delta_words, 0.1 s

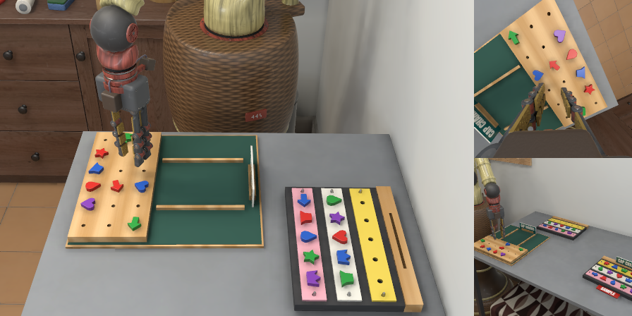R -212 784 970, 1 100 0, -88 1 47, 36. Base. Camera 871, 0 64 77, 100 -1 0

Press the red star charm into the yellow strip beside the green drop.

R left 46 away 33 tipaway 1 cw 3 B500500500
